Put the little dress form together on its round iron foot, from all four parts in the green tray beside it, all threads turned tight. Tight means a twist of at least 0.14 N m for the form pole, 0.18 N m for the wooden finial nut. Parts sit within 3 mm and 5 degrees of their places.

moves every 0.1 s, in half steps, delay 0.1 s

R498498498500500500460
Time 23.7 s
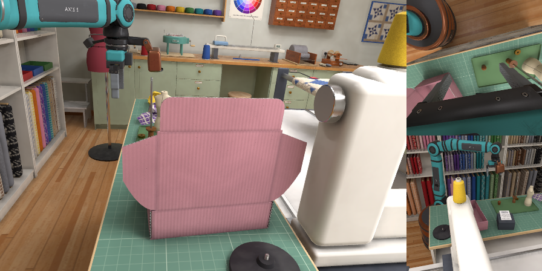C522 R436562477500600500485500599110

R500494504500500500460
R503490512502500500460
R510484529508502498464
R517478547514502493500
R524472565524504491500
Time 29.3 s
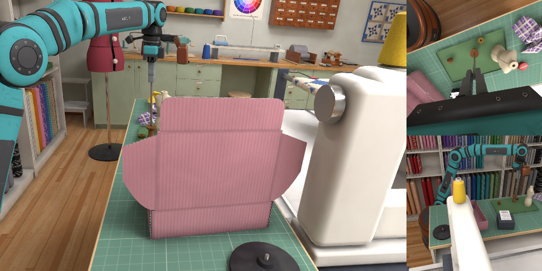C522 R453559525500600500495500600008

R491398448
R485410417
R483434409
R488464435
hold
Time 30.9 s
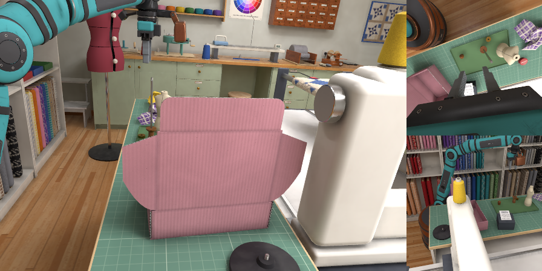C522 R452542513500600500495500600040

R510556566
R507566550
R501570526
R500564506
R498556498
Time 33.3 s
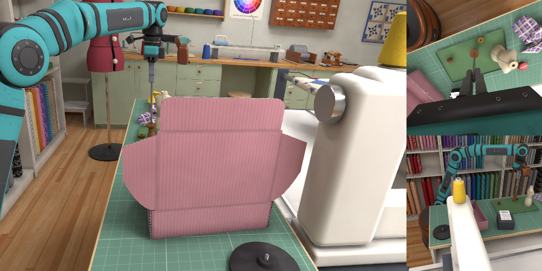C522 R454560525500600499495501600007

R491396448
R485406417
R480426393
R477446377
R477460371500502500500
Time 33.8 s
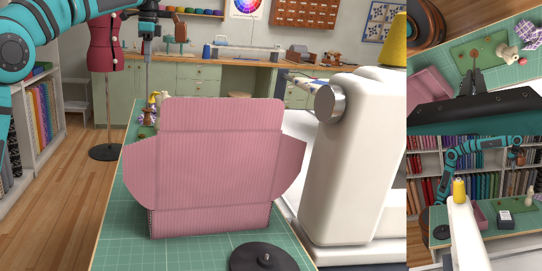C522 R452541510500600500495500600007

R476468369
R476474369
R476478367500502500500
R476482365
R478484365
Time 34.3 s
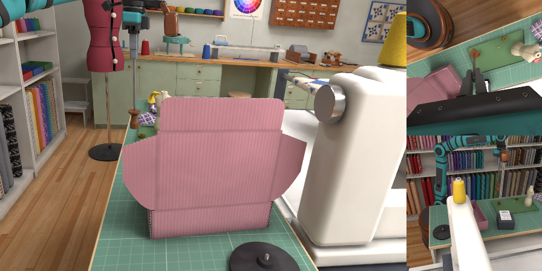C522 R447535482500600500496500600007

R480486365500502498500
R480486367
R482488365500502500500
R482488365500502500500
R486490365
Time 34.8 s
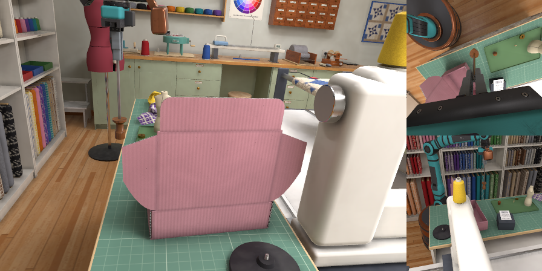C522 R443533452500600500497500600007

R488490364500504498500
R490492364
R494492364
R498492364498502500500
R504492366
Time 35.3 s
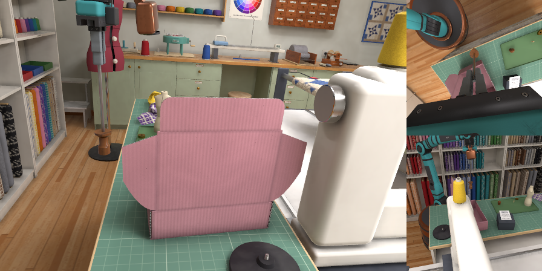C522 R441532422500600501499499600007

R510492365498504500500
R516494367
R525494368
R535494376498502498500
R545492383
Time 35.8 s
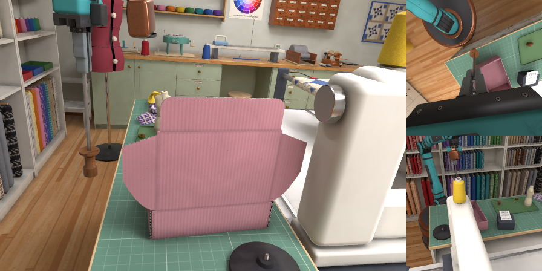C522 R445531393499600501501499600007

R560494394498502498500
R571494402498502498500
R587496413
R602496424498502498500
R619498439
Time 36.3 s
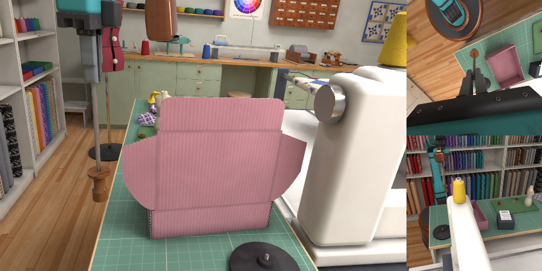C522 R459530371500600501503499600007

R628500453498502500500
R632502468
R635506482
R636508494
R634510502
